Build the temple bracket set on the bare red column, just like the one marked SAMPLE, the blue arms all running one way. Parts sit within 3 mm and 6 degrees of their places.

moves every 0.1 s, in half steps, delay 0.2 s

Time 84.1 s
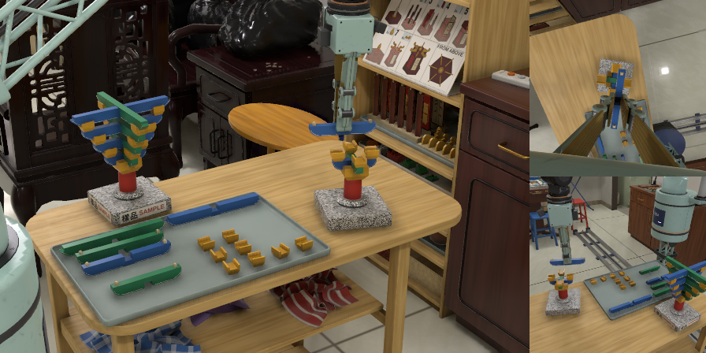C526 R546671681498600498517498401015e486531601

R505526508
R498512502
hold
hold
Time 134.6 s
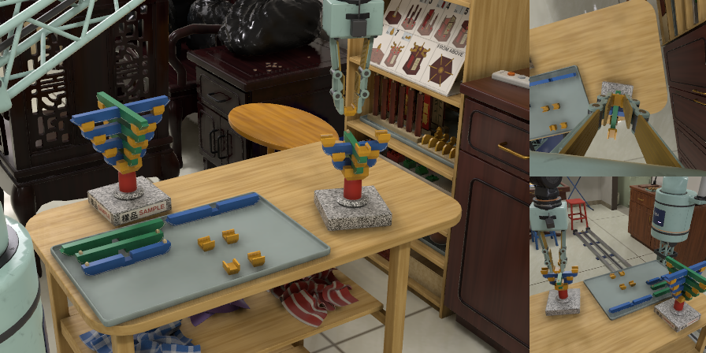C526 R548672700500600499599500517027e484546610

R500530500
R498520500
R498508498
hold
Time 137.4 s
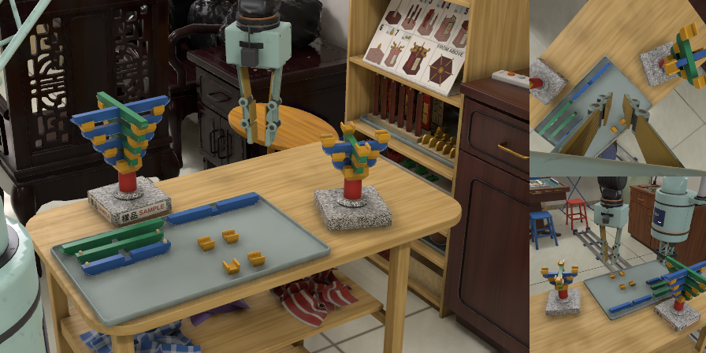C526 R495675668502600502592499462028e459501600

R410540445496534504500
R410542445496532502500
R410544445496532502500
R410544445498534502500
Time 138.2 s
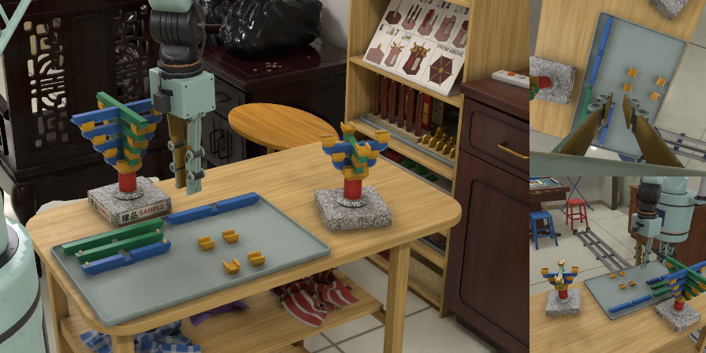C526 R454694644501600501561500421028e440498606

R414548445498518502500
R418548448498506502500
R427550453498496502500
R444550466498494502500
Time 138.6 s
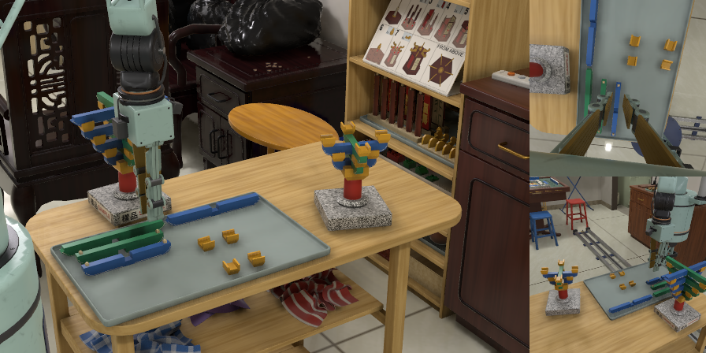C526 R435704633501600501550500413028e430503613

R463546476498494502500
R483536488
R493524495
R500512498
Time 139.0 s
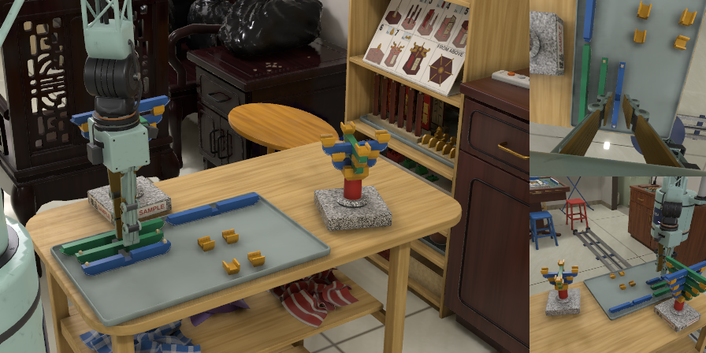C526 R427714628500600501553500415028e425511619

R500504500
hold
hold
hold
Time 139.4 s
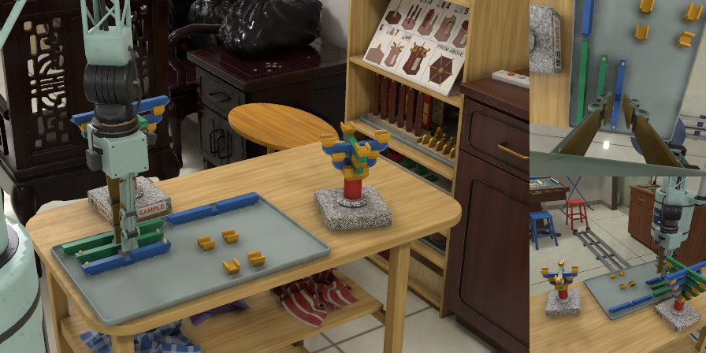C526 R427715628500600500553500415028e425513620

hold
hold
R500508498
R500518498
R502528500
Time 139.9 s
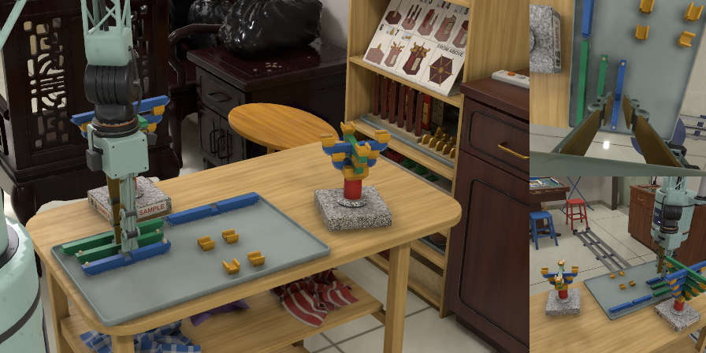C526 R427716628500600500553500415028e425513620

R502532500
R500528500
R498518500
hold
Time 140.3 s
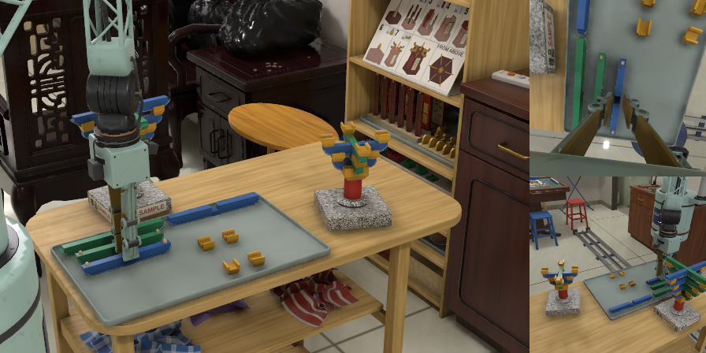C526 R427721627500600500553500415028e426518623

R500502500
hold
R500500500500500500472
hold
hold
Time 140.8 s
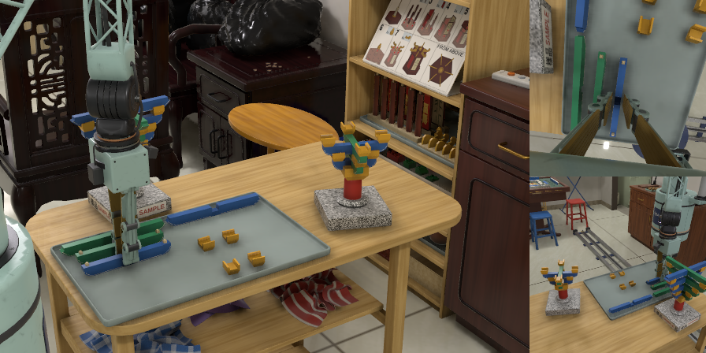C526 R427723627500600500553500415028e426520624

hold
hold
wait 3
R500488500
R502472502
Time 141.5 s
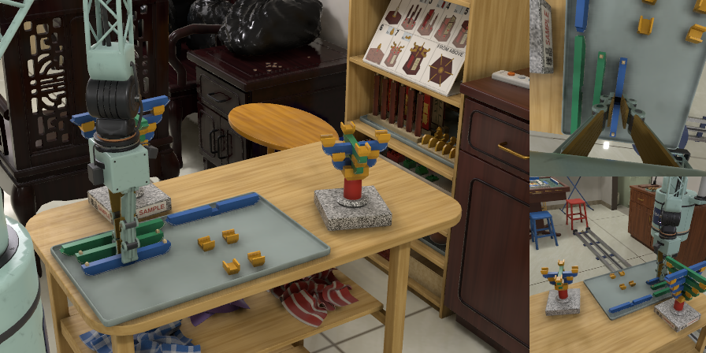C526 R427723627500600500553500415015e426520624

R513450507500502500500
R529436513498504500500
R551426523498508500500
R566424531498510500500
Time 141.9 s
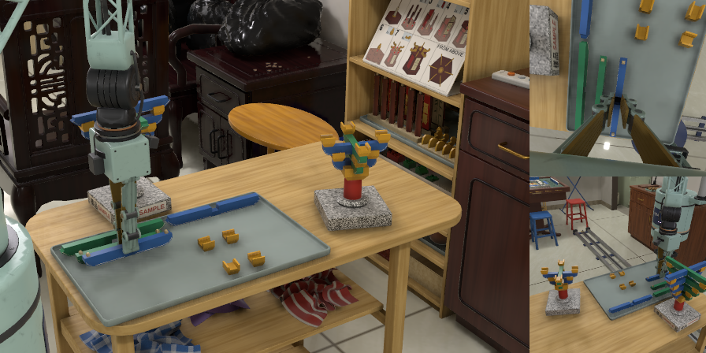C526 R429713629500600501552500414015e427511619

R576424536498512500500
R580426538500510500500
R583430540500510498500
R583432540500508498500
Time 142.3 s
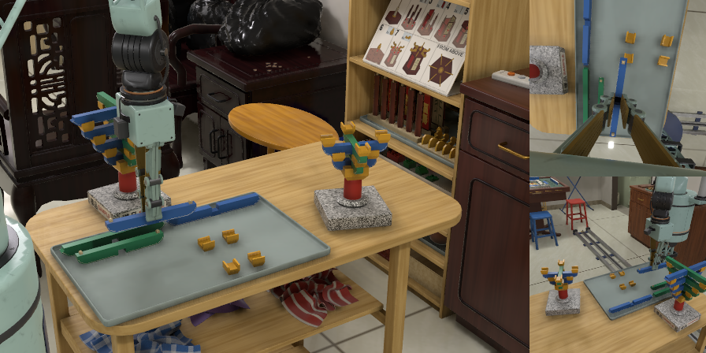C526 R444697636499600500545500411015e436499608

R582432538500508498500
R582432538502508498500
R584434540502508498500
R587438543500508498500
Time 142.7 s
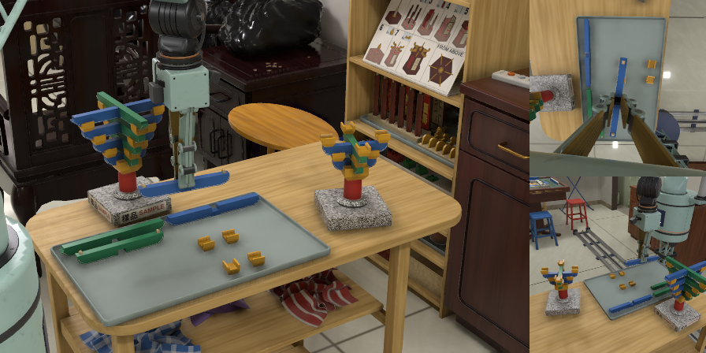C526 R462683643499600500540500408015e444491598

R589442543500508498500
R591448543500508498500
R593454543502508496500
R597460546502510496500
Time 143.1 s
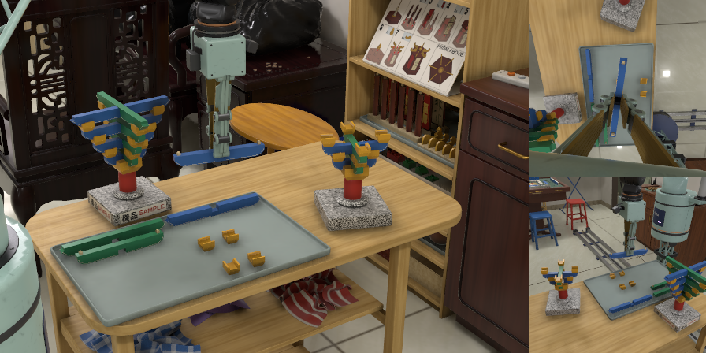C526 R480670652498600499534500406015e451488593

R597468548502510498500
R599474548502508498500
R602480550502508496500
R602486550502508496500
